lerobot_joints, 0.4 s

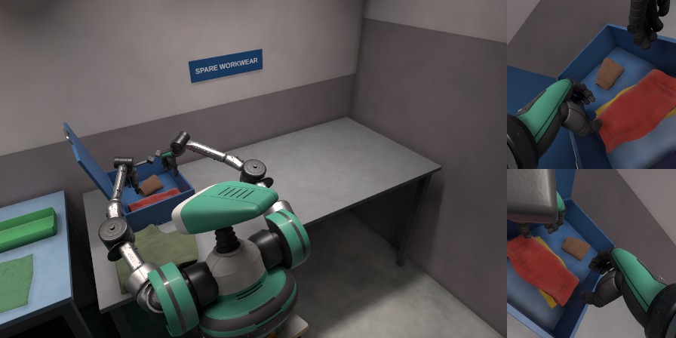R joints 128 13 -87 50 -99 72 -152, 754 -51 177, 3 1 -100, 98 19 3, 52, tips 15 13 124, 21 80 125, 4 81 125, -12 81 122, -28 83 109. L joints 122 15 -82 42 78 -71 18, 783 112 137, -1 0 -100, -98 18 1, 41, tips 15 -19 124, 21 -74 125, 4 -76 125, -12 -76 122, -27 -78 109. Torso joints 91. Base. Camera -530 304 1003, 71 -44 -55, -55 -83 -4
{"right_j1.pos": 127.9, "right_j2.pos": 13.5, "right_j3.pos": -87.0, "right_j4.pos": 50.5, "right_j5.pos": -98.8, "right_j6.pos": 71.6, "right_j7.pos": -152.2, "right_grip.pos": 54, "right_thumb_x.pos": 14.8, "right_thumb_y.pos": 13.3, "right_thumb_z.pos": 124.1, "right_index_x.pos": 20.9, "right_index_y.pos": 80.5, "right_index_z.pos": 125.1, "right_middle_x.pos": 3.9, "right_middle_y.pos": 80.8, "right_middle_z.pos": 125.5, "right_ring_x.pos": -12.4, "right_ring_y.pos": 81.4, "right_ring_z.pos": 121.6, "right_little_x.pos": -27.7, "right_little_y.pos": 83.1, "right_little_z.pos": 109.1, "left_j1.pos": 122.0, "left_j2.pos": 14.9, "left_j3.pos": -82.1, "left_j4.pos": 42.4, "left_j5.pos": 78.5, "left_j6.pos": -70.8, "left_j7.pos": 18.3, "left_grip.pos": 42, "left_thumb_x.pos": 15.0, "left_thumb_y.pos": -19.3, "left_thumb_z.pos": 124.5, "left_index_x.pos": 20.9, "left_index_y.pos": -73.8, "left_index_z.pos": 125.2, "left_middle_x.pos": 3.9, "left_middle_y.pos": -76.0, "left_middle_z.pos": 125.3, "left_ring_x.pos": -12.5, "left_ring_y.pos": -76.5, "left_ring_z.pos": 122.0, "left_little_x.pos": -27.5, "left_little_y.pos": -78.3, "left_little_z.pos": 109.3, "t1.pos": 91.0, "forward.pos": 0.0, "left.pos": 0.0, "turn_left.pos": 0.0}

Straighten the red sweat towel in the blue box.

{"right_j1.pos": 124.7, "right_j2.pos": 5.1, "right_j3.pos": -88.6, "right_j4.pos": 40.8, "right_j5.pos": -100.0, "right_j6.pos": 69.4, "right_j7.pos": -151.0, "right_grip.pos": 55, "right_thumb_x.pos": 14.9, "right_thumb_y.pos": 13.6, "right_thumb_z.pos": 124.1, "right_index_x.pos": 20.9, "right_index_y.pos": 80.1, "right_index_z.pos": 125.1, "right_middle_x.pos": 4.0, "right_middle_y.pos": 80.3, "right_middle_z.pos": 125.4, "right_ring_x.pos": -12.4, "right_ring_y.pos": 81.7, "right_ring_z.pos": 121.6, "right_little_x.pos": -27.4, "right_little_y.pos": 82.4, "right_little_z.pos": 109.0, "left_j1.pos": 122.4, "left_j2.pos": 14.2, "left_j3.pos": -81.8, "left_j4.pos": 40.8, "left_j5.pos": 78.8, "left_j6.pos": -71.5, "left_j7.pos": 16.6, "left_grip.pos": 43, "left_thumb_x.pos": 15.0, "left_thumb_y.pos": -17.8, "left_thumb_z.pos": 124.4, "left_index_x.pos": 20.9, "left_index_y.pos": -75.3, "left_index_z.pos": 125.2, "left_middle_x.pos": 3.9, "left_middle_y.pos": -74.2, "left_middle_z.pos": 124.9, "left_ring_x.pos": -12.5, "left_ring_y.pos": -76.3, "left_ring_z.pos": 122.0, "left_little_x.pos": -27.4, "left_little_y.pos": -78.1, "left_little_z.pos": 109.3, "t1.pos": 91.0, "forward.pos": 0.0, "left.pos": -0.1, "turn_left.pos": 0.0}
